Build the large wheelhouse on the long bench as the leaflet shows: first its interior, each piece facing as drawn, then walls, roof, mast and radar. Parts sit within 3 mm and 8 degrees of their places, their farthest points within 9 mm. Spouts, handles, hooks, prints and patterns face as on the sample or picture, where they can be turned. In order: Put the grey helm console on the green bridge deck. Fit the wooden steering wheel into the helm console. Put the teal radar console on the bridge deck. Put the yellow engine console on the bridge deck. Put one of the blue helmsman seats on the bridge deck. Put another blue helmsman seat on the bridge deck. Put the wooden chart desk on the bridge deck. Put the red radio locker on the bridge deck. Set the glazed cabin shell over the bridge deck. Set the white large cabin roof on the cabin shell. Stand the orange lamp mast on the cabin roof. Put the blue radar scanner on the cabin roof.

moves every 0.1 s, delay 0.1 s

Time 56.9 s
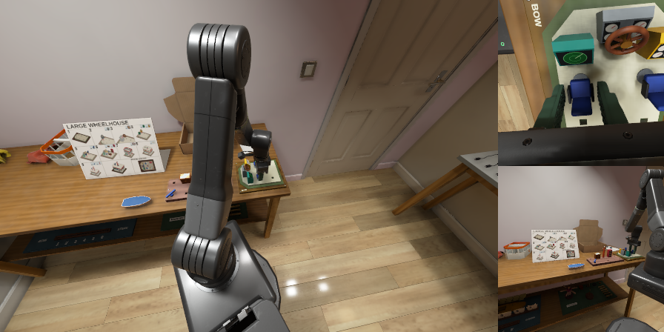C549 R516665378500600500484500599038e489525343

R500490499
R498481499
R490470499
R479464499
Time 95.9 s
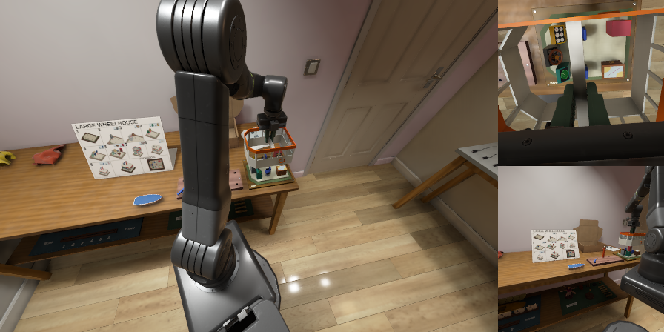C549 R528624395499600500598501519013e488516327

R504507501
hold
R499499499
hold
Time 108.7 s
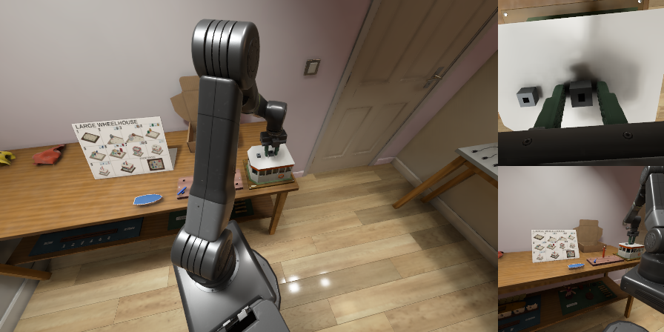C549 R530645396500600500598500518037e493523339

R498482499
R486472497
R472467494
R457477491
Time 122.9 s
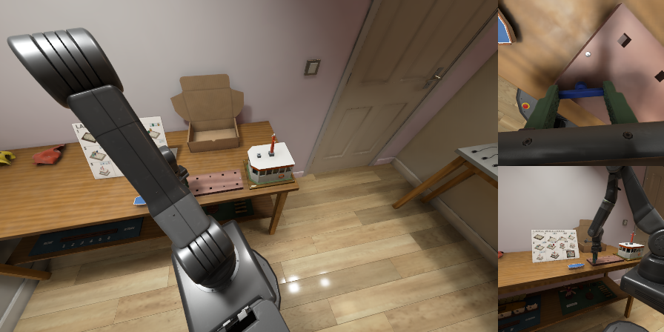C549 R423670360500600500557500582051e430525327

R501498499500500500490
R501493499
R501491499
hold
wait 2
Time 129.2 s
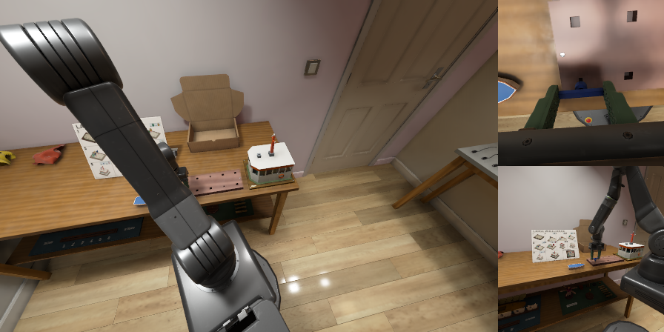C549 R423666360499600501598500518051e434522324

hold
R500507500
hold
R500503500
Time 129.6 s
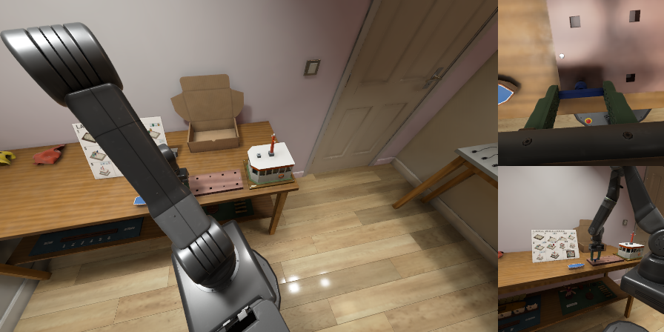C549 R422667360500600501598500518051e432523326

R500497500
R505486501500503500500
R514475504500507500500
R527471509500512500500
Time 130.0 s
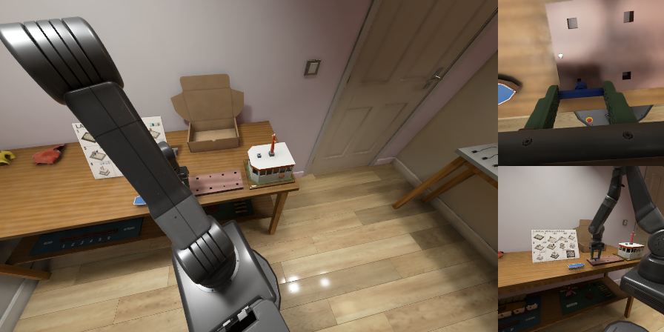C549 R425662361500600501599500513051e438519322

R541474514499519500500
R550478518499524500500
R553481520500526500500
R555482520500526499500
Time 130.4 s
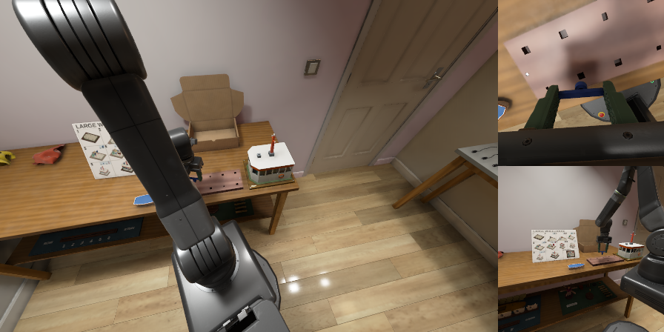C549 R445652368499600500598501479051e453514320

R555482520500526499500
R555483520500527499500
R555483520500527499500
R554482520500527499500
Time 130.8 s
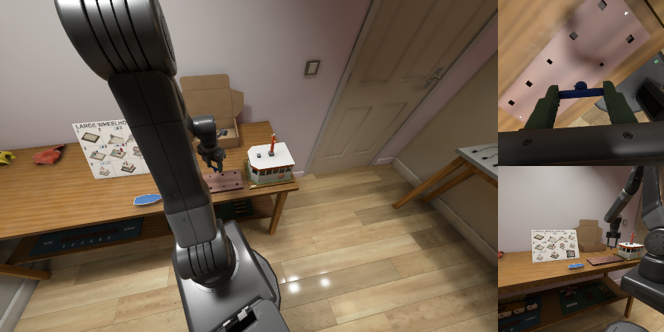C549 R467645376499600500584501446051e462512320

R554482520500527499500
R555483520499526499500
R555483520499526499500
R553484520500526499500
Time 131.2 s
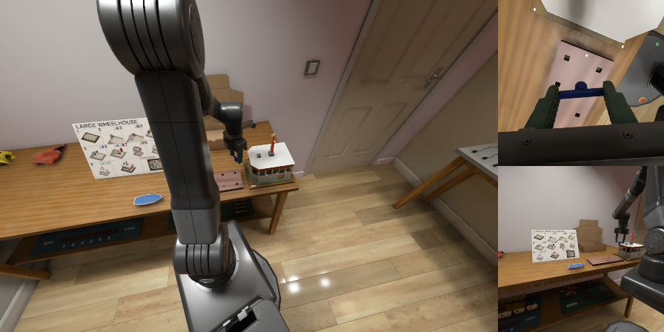C549 R491637385499600499556500417051e473513322

R551486519500525499500
R544493516500521499500
R532502511500516499500
R518506507500510499500
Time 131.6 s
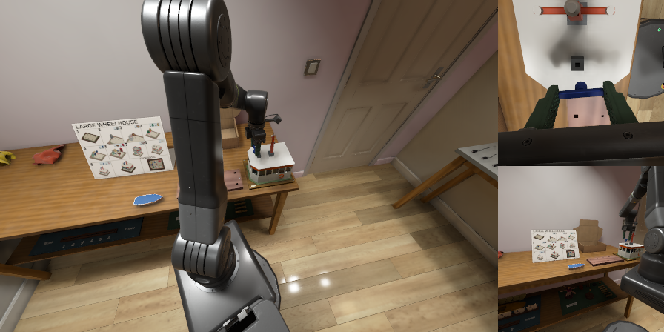C549 R513634392499600499521499402051e483516328

R507507503
R502505500
R500502499
hold
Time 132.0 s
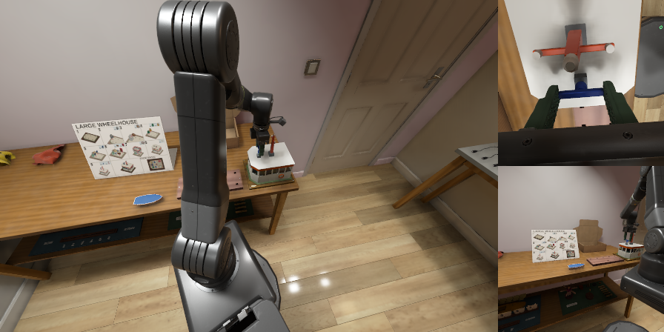C549 R515636393500600499518499402051e484517331

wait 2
R499499499500501500500
hold
R498498498501500500500
R498499498
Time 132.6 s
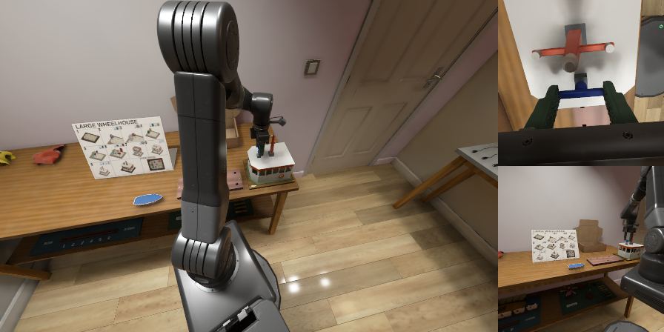C549 R515636393500600499517499402051e484517330

R499502499501500499500
R499506500
R499507499
R499507498
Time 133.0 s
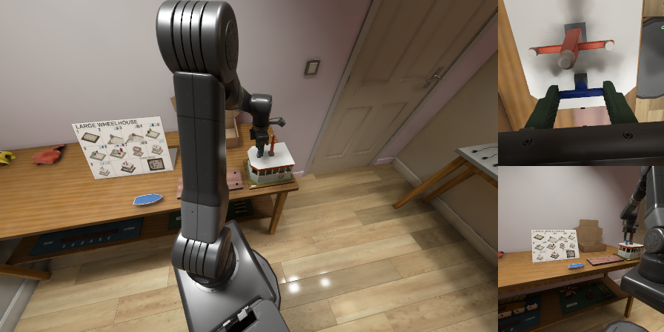C549 R515637394500600500517500402051e484517331

R499506499
R499504499
R500504499
hold
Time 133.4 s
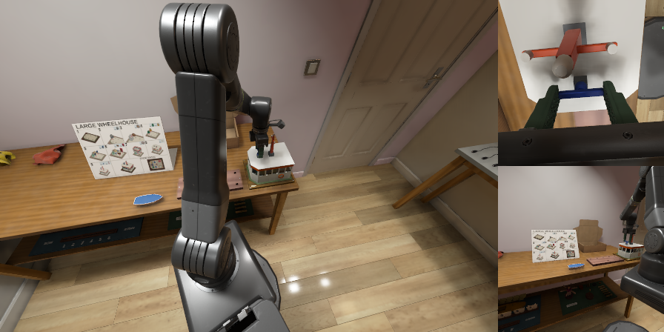C549 R515639394500600500517500402051e484518332

hold
R500502499
R500500499500500500510
hold
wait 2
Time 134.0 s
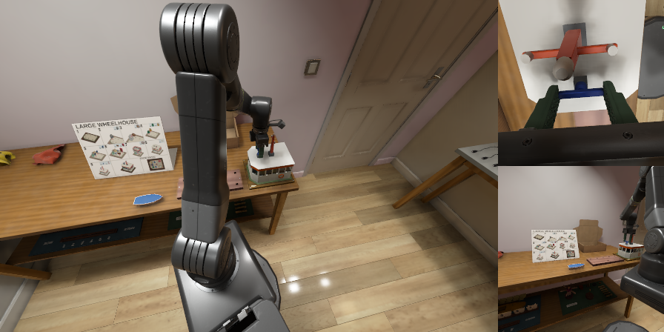C549 R515639393500600500517500402061e484518332

R499498499
R499491498
R498482496
R495470486
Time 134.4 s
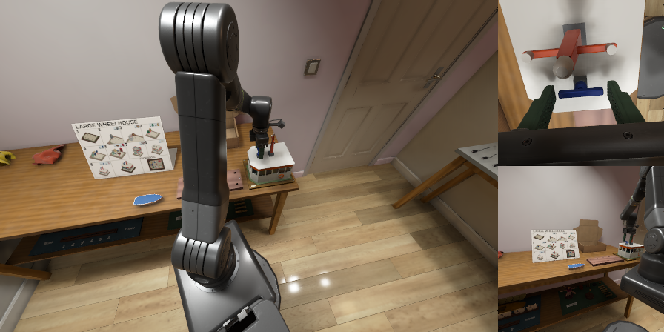C549 R515638393500600500517500402061e484517331

R493460475
R492454470
R492454471500500500503
R494462477
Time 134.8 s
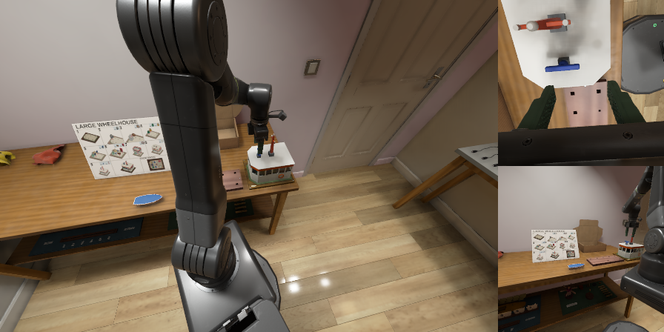C549 R512621384500600501517500402061e480510315

R495473484
R497484491
R498491495
R499496498
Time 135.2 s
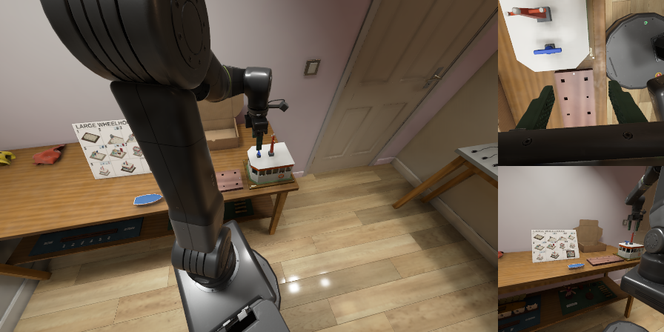C549 R510608377500600501517500402064e477507301

R499499499
hold
hold
hold
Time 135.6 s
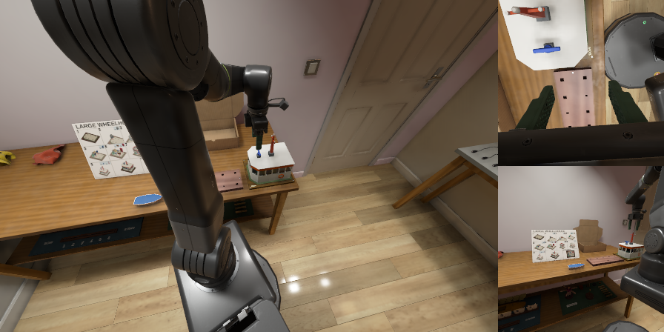C549 R510608377500600500517500402064e477507301

hold
hold
R499500500
hold
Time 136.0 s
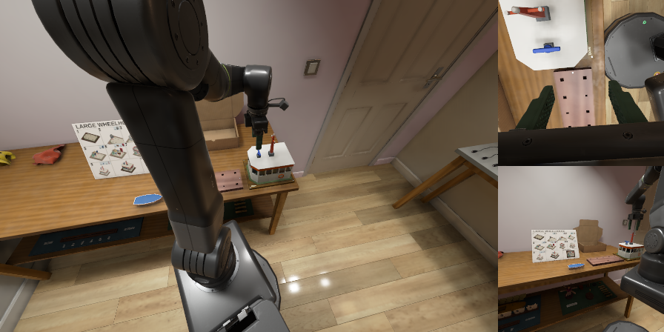C549 R510608377500600500517500402064e477507301

hold
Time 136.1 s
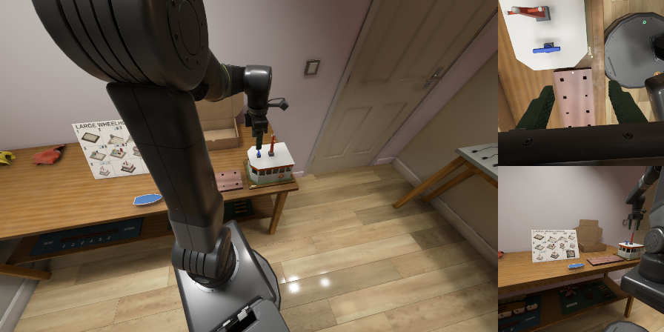C549 R510608377500600500517500402064e477507301

R499499499
done
